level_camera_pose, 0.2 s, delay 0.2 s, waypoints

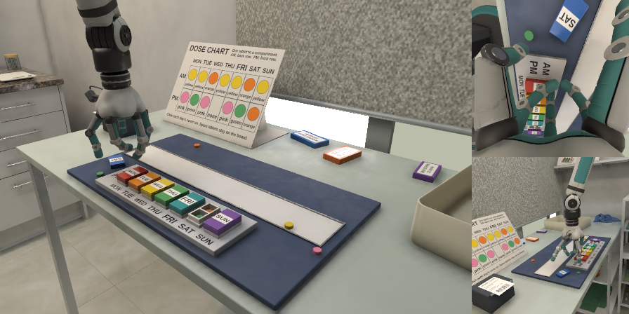R -250 305 743, 2 100 1, 100 -2 4, 63, tips 0 -65 147, 112 -37 130, 16 21 146, -15 21 147, 7 2 133. Base. Camera 383, 0 40 92, 100 1 0
R437576436502600501600498504063t500500500i500500500m500500500r500500500l500500500 B500500500

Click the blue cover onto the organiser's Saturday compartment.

R432576442502600499584498445064i500500499l500499500
